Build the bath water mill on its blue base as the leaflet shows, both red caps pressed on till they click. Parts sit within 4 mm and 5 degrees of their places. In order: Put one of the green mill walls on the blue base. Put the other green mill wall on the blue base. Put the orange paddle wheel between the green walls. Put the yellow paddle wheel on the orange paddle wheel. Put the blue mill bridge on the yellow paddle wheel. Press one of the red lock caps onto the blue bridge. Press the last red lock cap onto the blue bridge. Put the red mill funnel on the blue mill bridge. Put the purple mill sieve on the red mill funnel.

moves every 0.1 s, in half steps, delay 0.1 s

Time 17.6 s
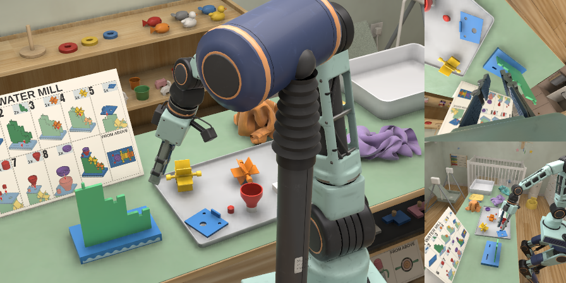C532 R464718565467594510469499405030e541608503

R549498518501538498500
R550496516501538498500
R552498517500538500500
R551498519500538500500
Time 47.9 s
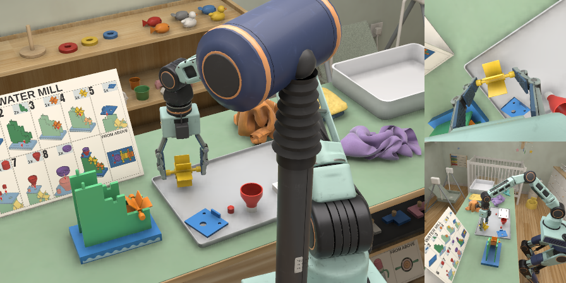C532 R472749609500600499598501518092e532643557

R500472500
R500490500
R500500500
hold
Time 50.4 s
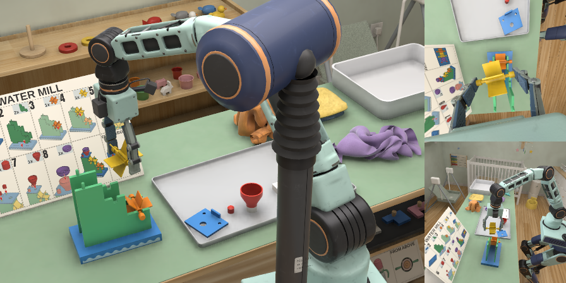C532 R438711568500600501553500415092e515624527

R472500465499522502500
R481512478500510500500
R492522490500504500500
R496526498
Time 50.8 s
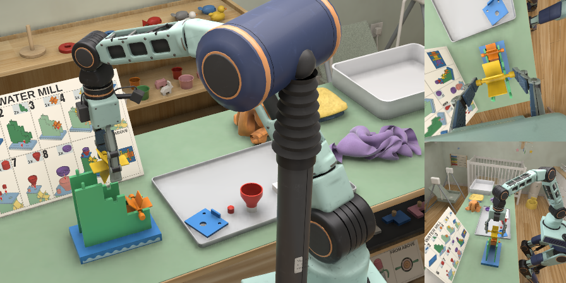C532 R433712561500600500541500409092e512625526

R500516500
R502506501
hold
hold
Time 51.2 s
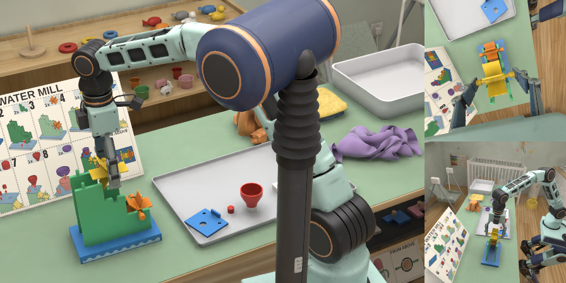C532 R433715561500600500540500408092e512625526

R499512502498500499500
R499526502
R499534502
R500536500
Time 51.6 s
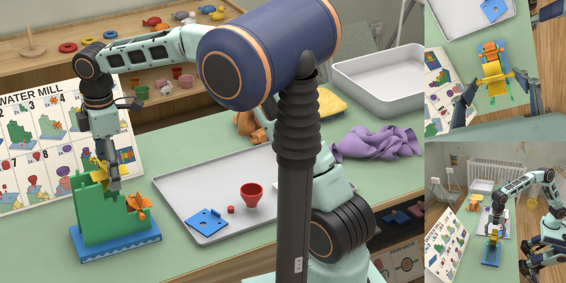C532 R433719561501600499540499408092e511626528

R500536500
R500536500
R500534500
R500534500
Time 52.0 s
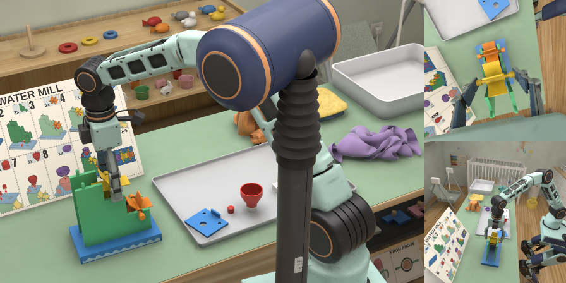C532 R433725561500600499540499408092e510628529

R500526500
R500516500
R500508500
hold
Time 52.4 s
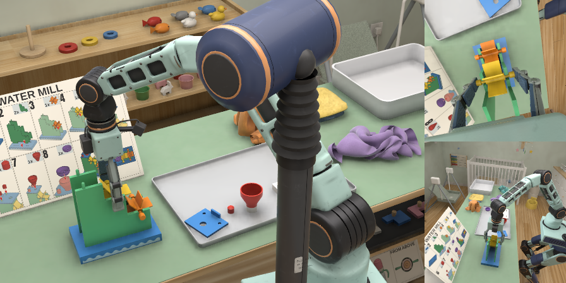C532 R433731561500600499540499408092e509629530

hold
R500502500500500500522
hold
hold
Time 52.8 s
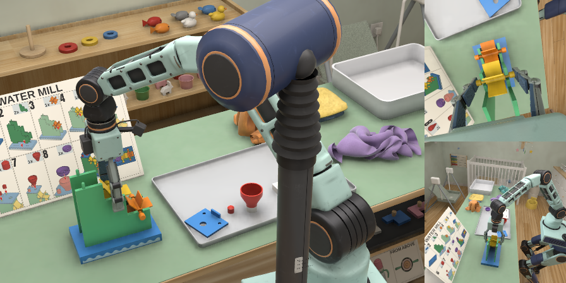C532 R433731561500600499540499408095e509629530

hold
R500500500
hold
R500488500
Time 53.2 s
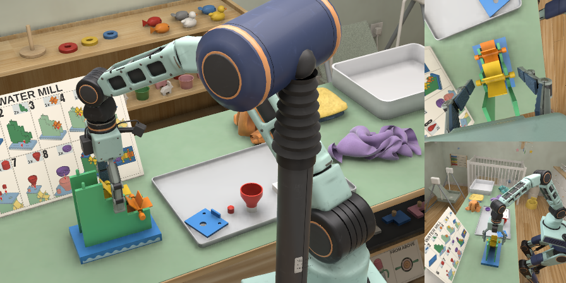C532 R433732561500600499540499408114e509629530

R500468500
R504448500500506500500
R508434502500514500500
R520434505500522500500
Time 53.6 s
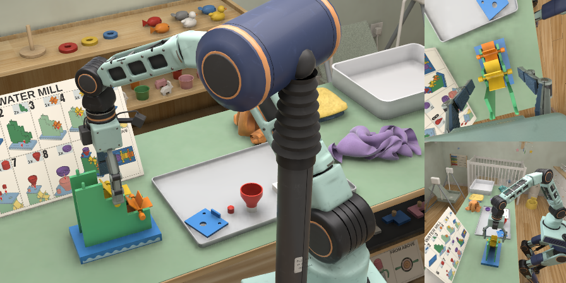C532 R434721561500600499536499407114e511626527

R533450509500526500500
R550470512500528500460
R566492515498532499460
R575508519498536499460
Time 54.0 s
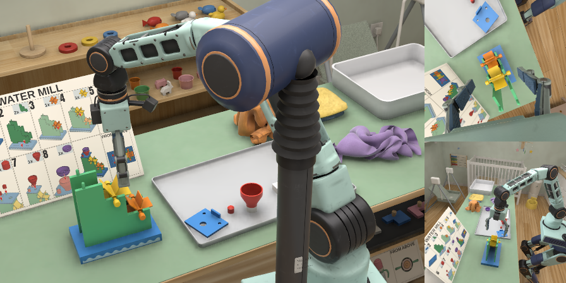C532 R442714563500600500518500402109e517622524

R579522521500536500460
R578530518501536498460
R578536518501538498460
R575538519500538500460
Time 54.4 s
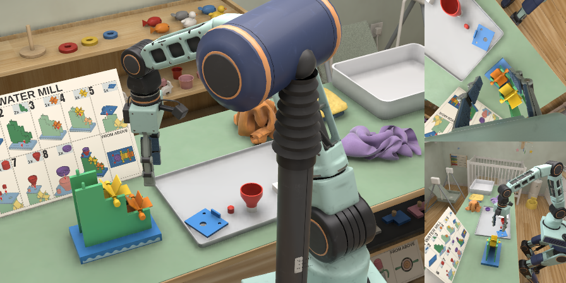C532 R460719567500600500489500401074e525617520

R577538520500538500460
R575538519500538500460
R573540518500538500470
R573546518499538497500
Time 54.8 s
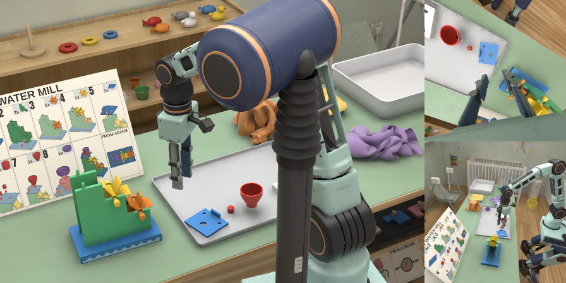C532 R478729572499600500457500410026e532614518

R567550517499536497500
R557556515500536500500
R545560512500534500500
R530554507500526500500
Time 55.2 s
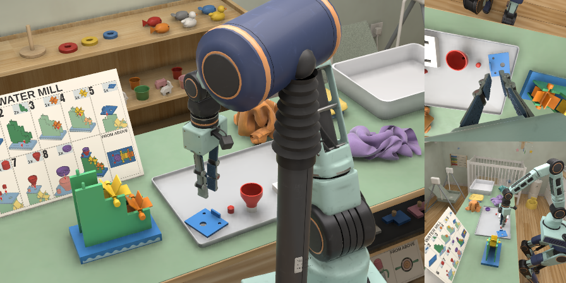C532 R491741575500600499434499425024e533615521

R514542504503516499500
R506528501
hold
R500500500500500500500
